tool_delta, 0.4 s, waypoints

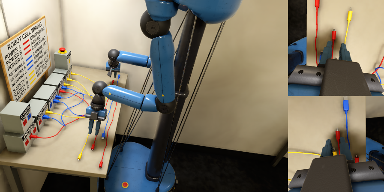R -105 816 1344, -2 91 41, 100 0 4, 22. L -134 808 767, -5 92 -40, -99 0 13, 22. Base. Camera 1711, 9 58 81, 99 -15 0

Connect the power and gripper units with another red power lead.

R498503524496500509500 L504494536504500490500 B500500500
